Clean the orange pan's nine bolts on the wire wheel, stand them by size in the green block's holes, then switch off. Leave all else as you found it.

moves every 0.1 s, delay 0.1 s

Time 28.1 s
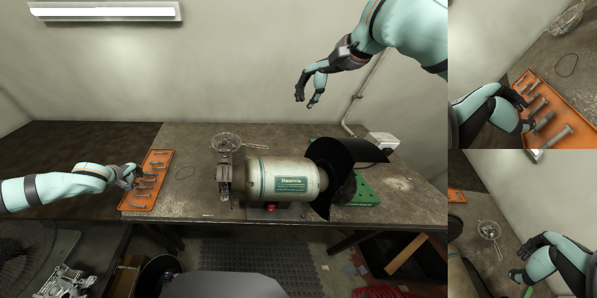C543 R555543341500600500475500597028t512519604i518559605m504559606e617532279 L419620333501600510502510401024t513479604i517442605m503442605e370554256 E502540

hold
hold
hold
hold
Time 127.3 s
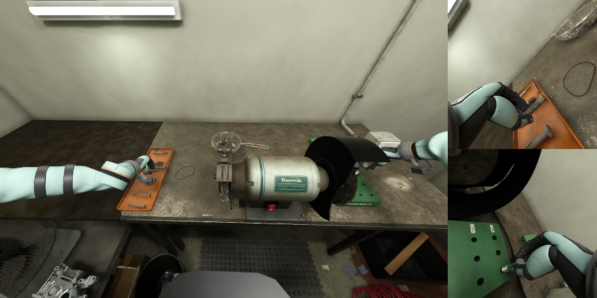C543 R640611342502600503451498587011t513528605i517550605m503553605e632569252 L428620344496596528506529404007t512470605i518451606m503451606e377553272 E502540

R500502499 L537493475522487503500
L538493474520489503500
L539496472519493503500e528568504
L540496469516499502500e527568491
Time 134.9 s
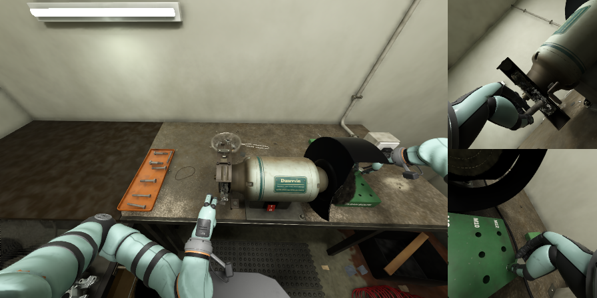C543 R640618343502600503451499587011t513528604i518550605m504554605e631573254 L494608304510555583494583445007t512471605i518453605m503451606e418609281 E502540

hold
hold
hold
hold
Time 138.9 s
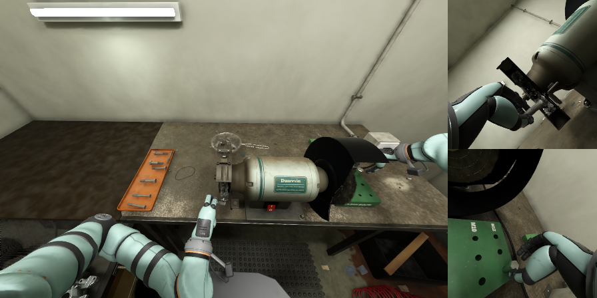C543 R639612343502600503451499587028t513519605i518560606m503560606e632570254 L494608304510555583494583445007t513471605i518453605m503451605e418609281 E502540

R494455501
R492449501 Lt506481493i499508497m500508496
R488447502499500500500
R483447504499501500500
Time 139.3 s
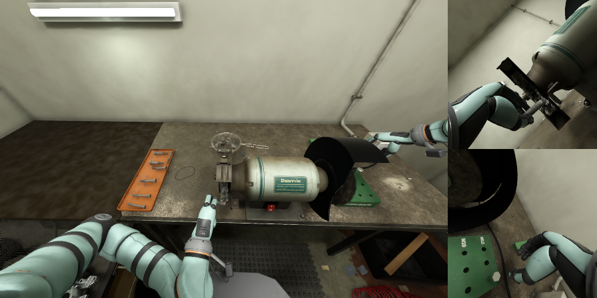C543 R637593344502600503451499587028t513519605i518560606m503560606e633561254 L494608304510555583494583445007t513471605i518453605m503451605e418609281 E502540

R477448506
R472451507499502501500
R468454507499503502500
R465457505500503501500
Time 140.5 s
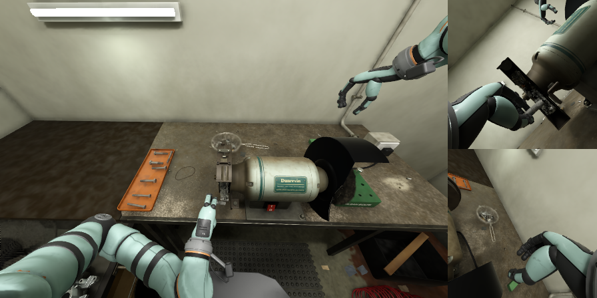C543 R586548341501600500465500594028t513519605i518560606m503560606e628540264 L494608304510555583494583445007t513471605i518453605m502452605e418609281 E502540

R447494486500505501500
R453495487500504501500
R465496490499503501500
R478498493499502501500
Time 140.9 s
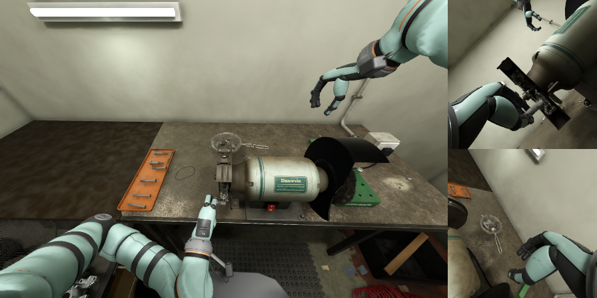C543 R562545336501600501472500596028t513519605i518560606m503560606e622535272 L494608304510555583494583445007t513471605i518453605m502452605e418609281 E502540

R489500496500501501500
R496501498
hold
hold
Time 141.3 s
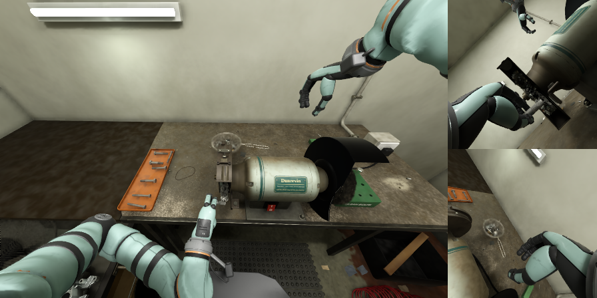C543 R556544334500600500474500596028t513519605i518560606m503560606e620533275 L494608304510555583494583445007t513471605i518453605m502452605e418609281 E502540

hold
hold
hold
hold
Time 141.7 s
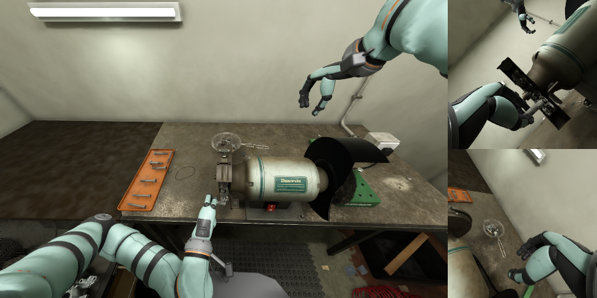C543 R556544334500600500474500596028t513519605i518560606m503560606e620533275 L494608304510555583494583445007t513471605i518453605m502452605e418609281 E502540

Lt503481493
hold
hold
hold
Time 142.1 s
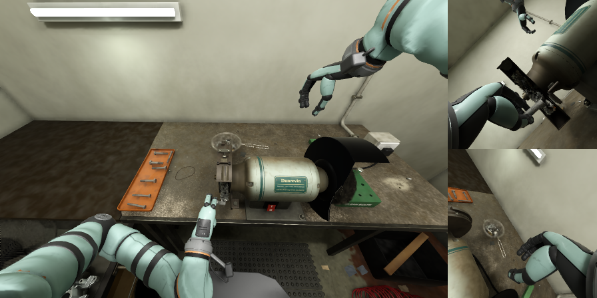C543 R556544334500600500474500596028t513519605i518560606m503560606e620533275 L494608304510555583494583445007t512471605i518453605m502452605e418609281 E502540

hold
hold
hold
hold
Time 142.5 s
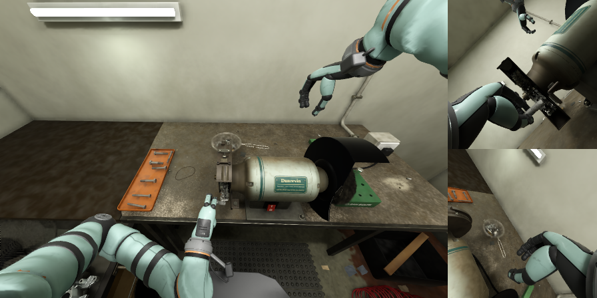C543 R556544334500600500474500596028t513519605i518560606m503560606e620533275 L494608304510555583494583445007t512471605i518453605m502452605e418609281 E502540

hold
hold
hold
hold
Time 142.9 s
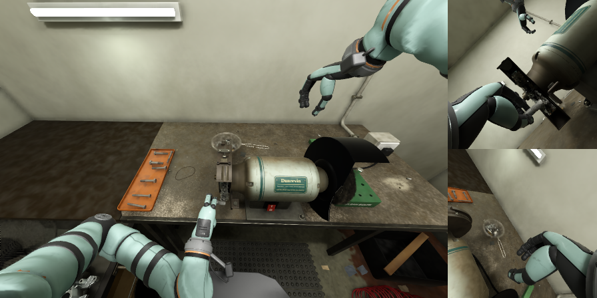C543 R556544334500600500474500596028t513519605i518560606m503560606e620533275 L494608304510555583494583445007t512471605i518453605m502452605e418609281 E502540

hold
hold
hold
hold
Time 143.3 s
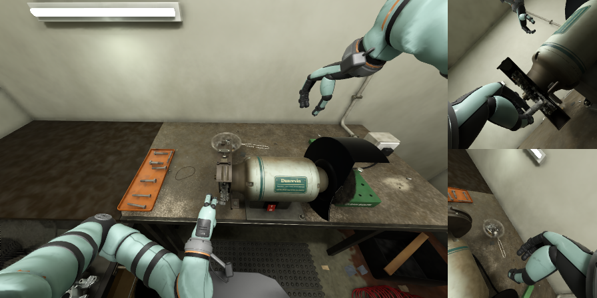C543 R556544334500600500474500596028t513519605i518560606m503560606e620533275 L494608304510555583494583445007t512471605i518453605m502452605e418609281 E502540

hold
hold
hold
hold
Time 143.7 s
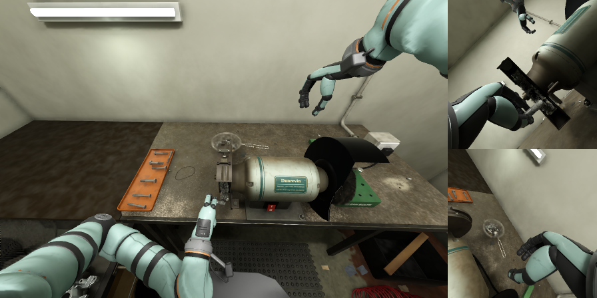C543 R556544334500600500474500596028t513519605i518560606m503560606e620533275 L494608304510555583494583445007t512471605i518453605m502452605e418609281 E502540

hold
hold
hold
hold
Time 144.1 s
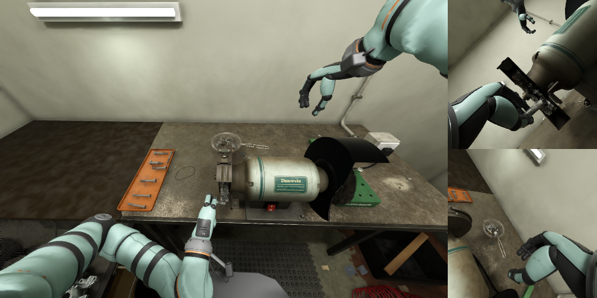C543 R556544334500600500474500596028t513519605i518560606m503560606e620533275 L494608304510555583494583445007t512471605i518453605m502452605e418609281 E502540

hold
hold
hold
hold
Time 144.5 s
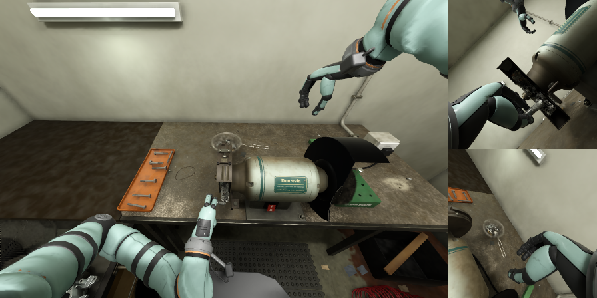C543 R556544334500600500474500596028t513519605i518560606m503560606e620533275 L494608304510555583494583445007t512471605i518453605m502452605e418609281 E502540

hold
hold
hold
hold
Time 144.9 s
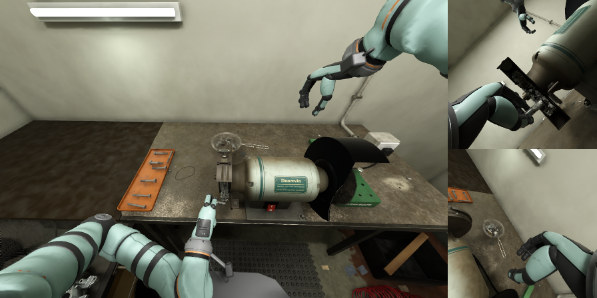C543 R556544334500600500474500596028t513519605i518560606m503560606e620533275 L494608304510555583494583445007t512471605i518453605m502452605e418609281 E502540

hold
hold
hold
hold
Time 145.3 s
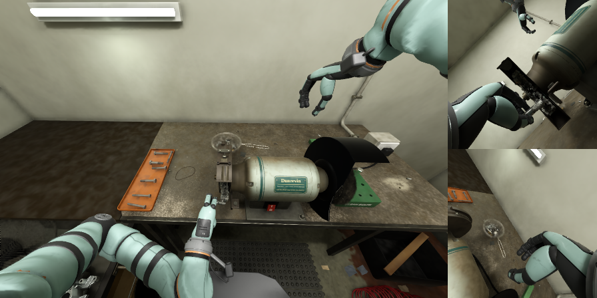C543 R556544334500600500474500596028t513519605i518560606m503560606e620533275 L494608304510555583494583445007t512471605i518453605m502452605e418609281 E502540

hold
hold
hold
hold
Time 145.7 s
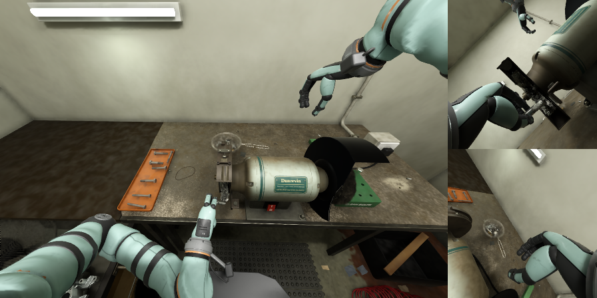C543 R556544334500600500474500596028t513519605i518560606m503560606e620533275 L494608304510555583494583445007t512471605i518453605m502452605e418609281 E502540

hold
hold
hold
hold
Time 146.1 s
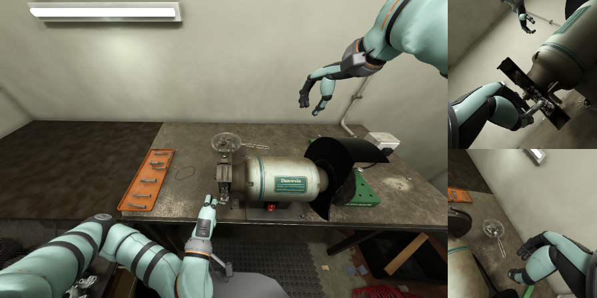C543 R556544334500600500474500596028t513519605i518560606m503560606e620533275 L494608304510555583494583445007t512471605i518453605m502452605e418609281 E502540

hold
hold
hold
hold
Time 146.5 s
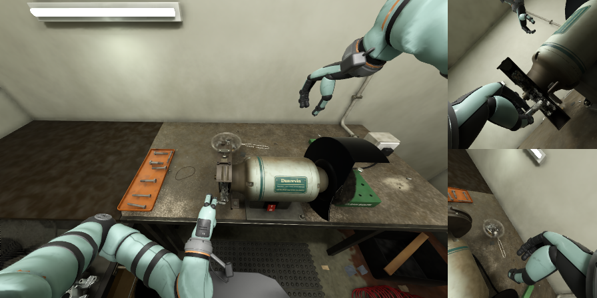C543 R556544334500600500474500596028t513519605i518560606m503560606e620533275 L494608304510555583494583445007t512471605i518453605m502452605e418609281 E502540

hold
hold
hold
hold
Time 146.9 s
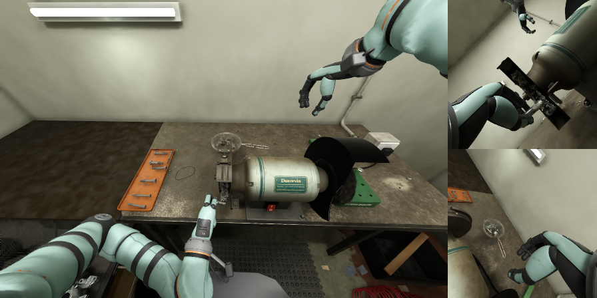C543 R556544334500600500474500596028t513519605i518560606m503560606e620533275 L494608304510555583494583445007t512471605i518453605m502452605e418609281 E502540

hold
hold
hold
hold
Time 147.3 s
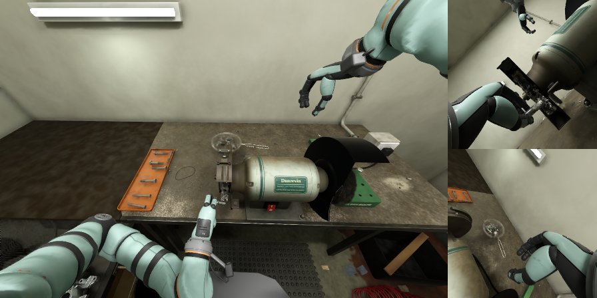C543 R556544334500600500474500596028t513519605i518560606m503560606e620533275 L494608304510555583494583445007t512471605i518453605m502452605e418609281 E502540

hold
hold
hold
hold
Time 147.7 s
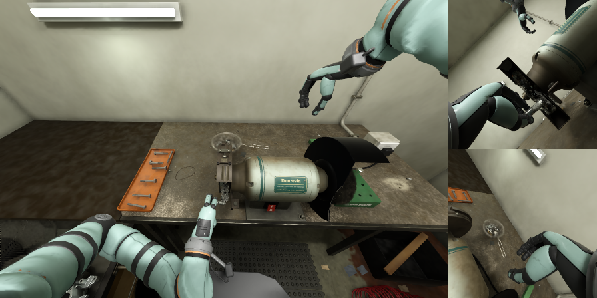C543 R556544334500600500474500596028t513519605i518560606m503560606e620533275 L494608304510555583494583445007t512471605i518453605m502452605e418609281 E502540

hold
hold
hold
hold
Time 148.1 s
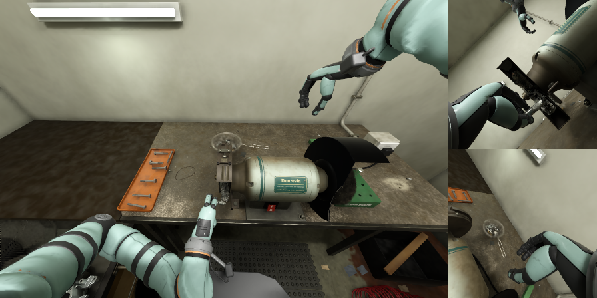C543 R556544334500600500474500596028t513519605i518560606m503560606e620533275 L494608304510555583494583445007t512471605i518453605m502452605e418609281 E502540

hold
hold
hold
hold
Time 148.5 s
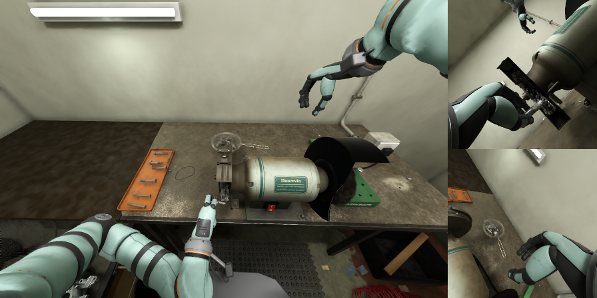C543 R556544334500600500474500596028t513519605i518560606m503560606e620533275 L494608304510555583494583445007t512471605i518453605m502452605e418609281 E502540

hold
hold
hold
Lt503481492i499507497m502508496
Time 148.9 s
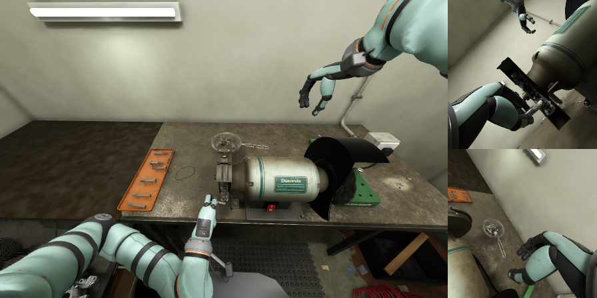C543 R556544334500600500474500596028t513519605i518560606m503560606e620533275 L494608304510555583494583445007t512471605i518453605m502452605e418609281 E502540

hold
hold
R501501499 Lm500507497
hold
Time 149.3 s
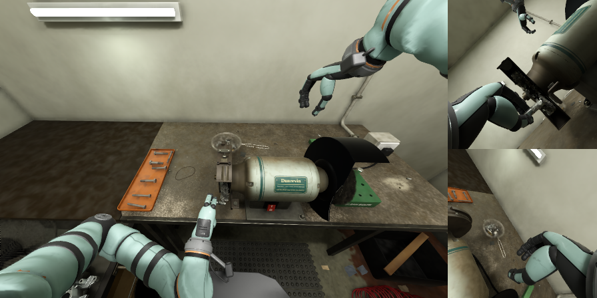C543 R556544334500600500474500596028t513519605i518560606m503560606e620533275 L494608304510555583494583445007t512471604i517452605m504451605e418609281 E502540

hold
hold
hold
hold
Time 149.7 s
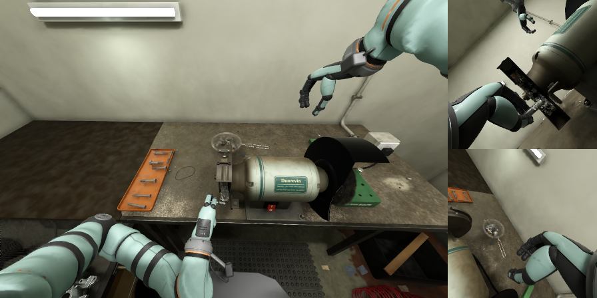C543 R556544334500600500474500596028t513519605i518560606m503560606e620533275 L494608304510555583494583445007t512471604i517452605m504451605e418609281 E502540

hold
hold
hold
hold
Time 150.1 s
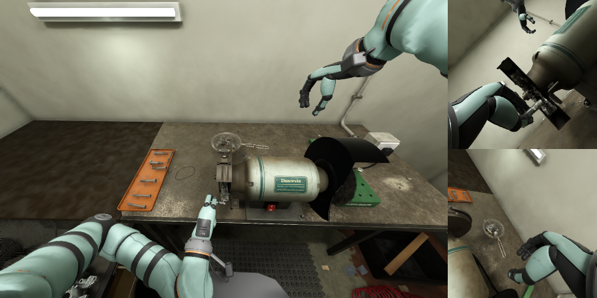C543 R556544334500600500474500596028t513519605i518560606m503560606e620533275 L494608304510555583494583445007t512471604i517452605m504451605e418609281 E502540

hold
hold
hold
hold
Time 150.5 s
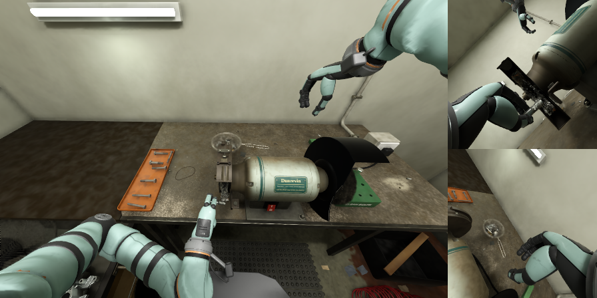C543 R556544334500600500474500596028t513519605i518560606m503560606e620533275 L494608304510555583494583445007t512471604i517452605m504451605e418609281 E502540

hold
hold
hold
hold
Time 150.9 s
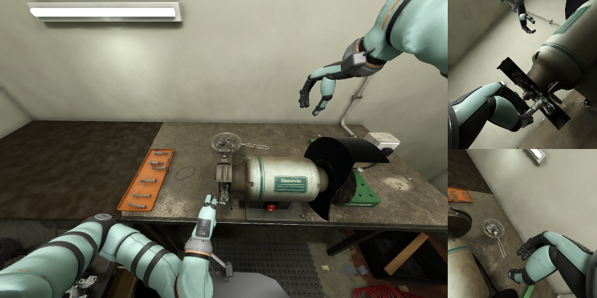C543 R556544334500600500474500596028t513519605i518560606m503560606e620533275 L494608304510555583494583445007t512471604i517452605m504451605e418609281 E502540

hold
hold
Li500507498m500508496
hold
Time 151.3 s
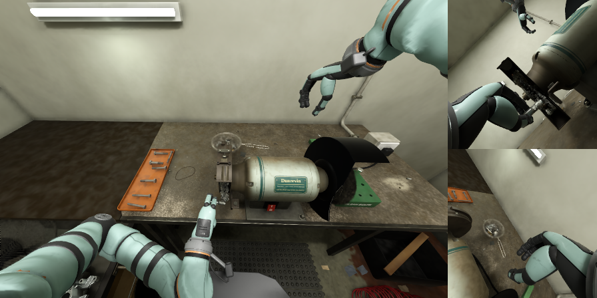C543 R556544334500600500474500596028t513519605i518560606m503560606e620533275 L494608304510555583494583445007t512471604i517452605m504451605e418609281 E502540

hold
hold
hold
hold
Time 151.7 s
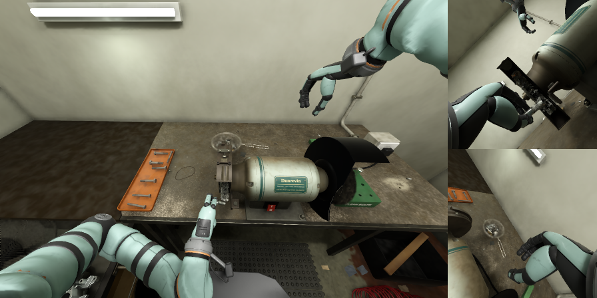C543 R556544334500600500474500596028t513519605i518560606m503560606e620533275 L494608304510555583494583445007t512471604i517452605m503451605e418609281 E502540

hold
hold
hold
hold
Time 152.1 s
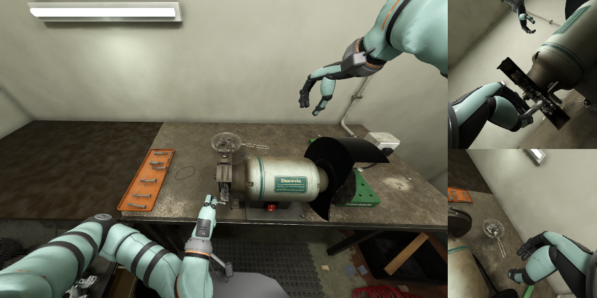C543 R556544334500600500474500596028t513519605i518560606m503560606e620533275 L494608304510555583494583445007t512471604i517452605m503451605e418609281 E502540

hold
hold
hold
hold
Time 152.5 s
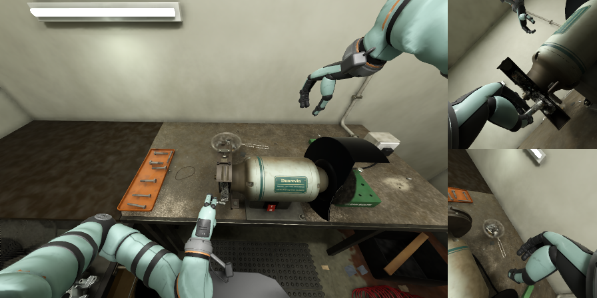C543 R556544334500600500474500596028t513519605i518560606m503560606e620533275 L494608304510555583494583445007t512471604i517452605m503451605e418609281 E502540

hold
hold
L500501499
L500501498
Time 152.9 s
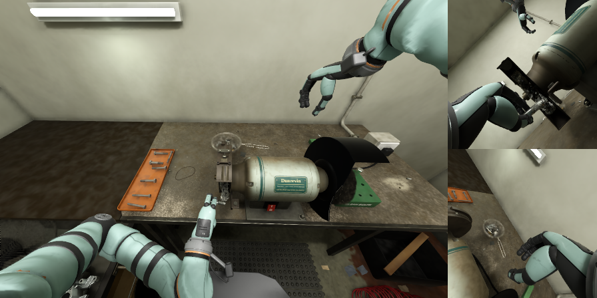C543 R556544334500600500474500596028t513519605i518560606m503560606e620533275 L494608304510555583494583445007t512471604i517452605m503451605e418609281 E502540

L499502497
L498503496
L492503495t503482494i500509497m501509496e494497501
R499501499 L486504495e487494501
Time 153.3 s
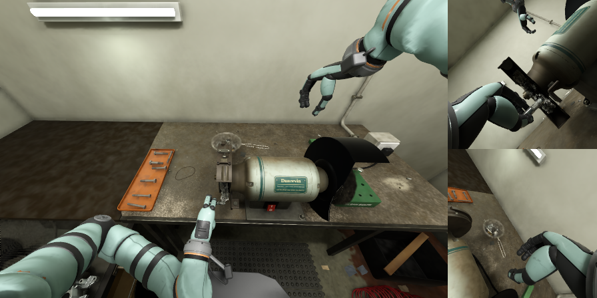C543 R556544334500600500474500596028t513519605i518560606m503560606e620533275 L493609303510555583494583445007t513470604i517451606m503451605e418609280 E502540

R493501499 L482505500500501503500e482488503
R485501499500499500500 L480506507501502508500t500483494i499511496m500508496e478479508
R473502499500497500500 L482506515503503513500e480470516
R461502499500496500500 L485505522504504518500e484462522
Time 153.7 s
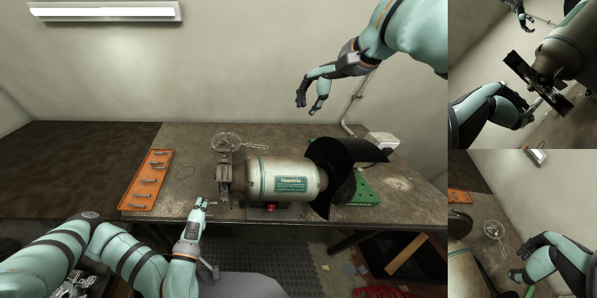C543 R553544334500600500473500596028t513519605i518560606m503560606e618533277 L485610303509555583489583446006t515470605i518450606m504452605e410604282 E502540

R451502499500496500500 L487502525504505521500e487455525
R445502499501496500500 L488498525504505523500e490449526
R442502498501495500500 L488495525504505524500
R442502498500495501500 L488494525504506525500
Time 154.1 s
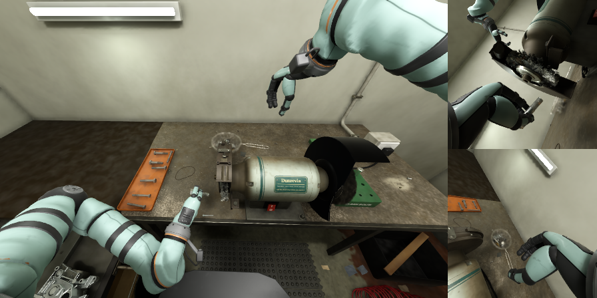C543 R532544334501600500467500594028t513519605i518560606m503560606e605530288 L479610314499551586460579453006t515470605i518450606m503452605e404586292 E502540

R442503498500495501500 L489490525504506525500t499483494
R443503499500495501500 L491487524504505524500e500439514
R445503499500495501500 L492483524504505524500
R447505500501496501500 L493481524504506524500
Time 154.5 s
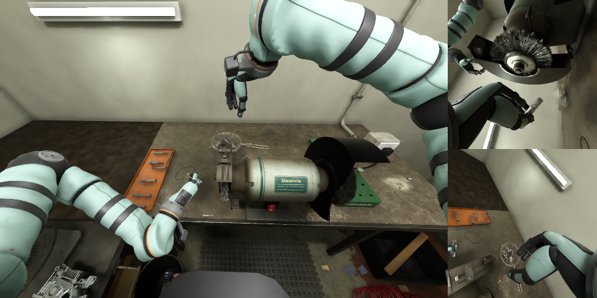C543 R506545334501600499460501592028t513519605i518560606m503560606e586527298 L474606325489542590429560463006t514470605i518451606m503452605e404563299 E502540

R453508501501497501500e456499509 L493479521504506524500e504436499
R459511502e461503506 L492477519504506525500e501440492
R466515504 L491475516505505525500t498483493e493447484
R470518505501501501500 L491473512505505524500e487453478
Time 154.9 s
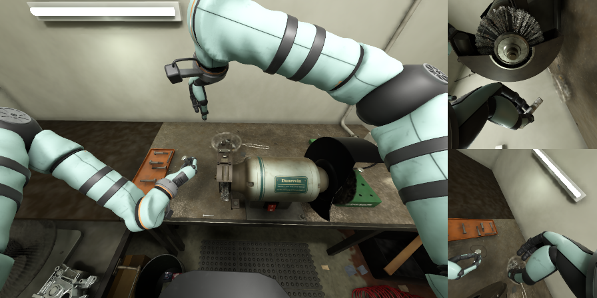C543 R485548335501600499456501590028t513519605i518560606m503560606e566527303 L470596336484530594409531474006t514470605i518451606m503452605e405539299 E502540

R471519506501502501500 L491474508504505522500e486460475
R473518506501502501500 L492476504503505519500e484468473
R476517506500502501500 L494481499502504514500e484479475
R479515505 L496486495502502508500e485487479
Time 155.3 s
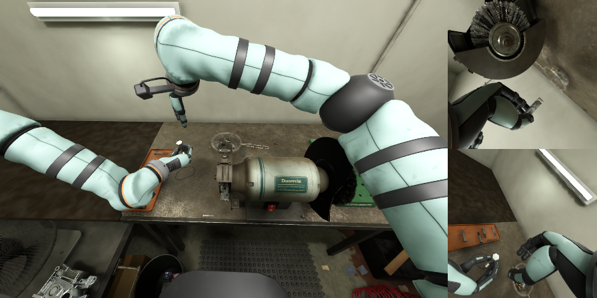C543 R472556337501600500458500591028t513519605i518560606m503560606e553531304 L466584340483519597402501483006t513470605i518451606m503452605e400524290 E502540

R486511503 L499492496501501504500e491492486
R492507502501501500500
hold
hold
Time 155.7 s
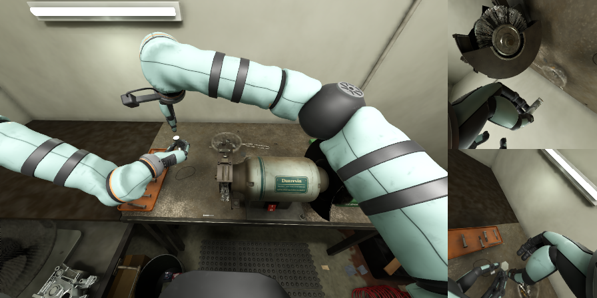C543 R464560339501600500459501591028t513519605i518560606m503560606e546534303 L465580339484516597401493485006t513470605i518451606m503452605e396522286 E502540

hold
hold
hold
hold
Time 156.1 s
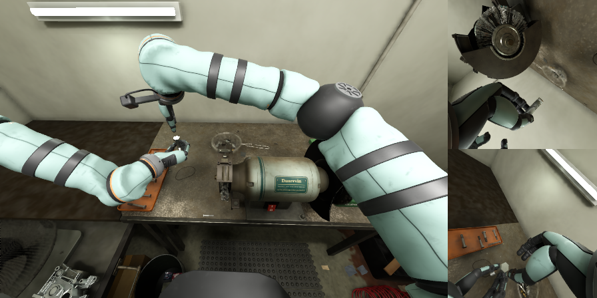C543 R464561339501600500460500591028t513519605i518560606m503560606e546534303 L464580339484516597401493485006t513470605i518451606m503452605e396522286 E502540

R502500498 L502501499
hold
hold
Lt498483494
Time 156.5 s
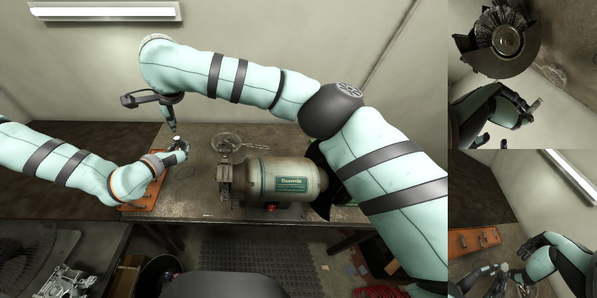C543 R464560339501600500460500591028t513519605i518560606m503560606e546534303 L465580339484516597401493485006t513470605i518451606m503452605e396522286 E502540

hold
hold
hold
hold
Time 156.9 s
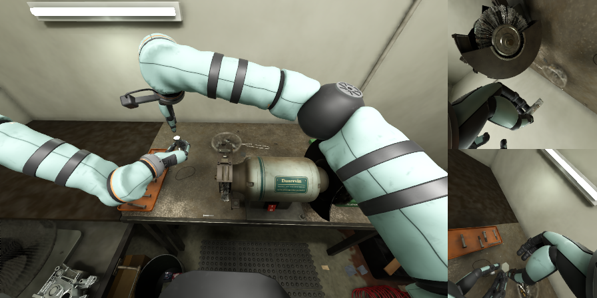C543 R464560339501600500460500591028t513519605i518560606m503560606e546534303 L465580339484516597401493485007t512470605i518451606m503452605e396522286 E502540

hold
hold
hold
hold
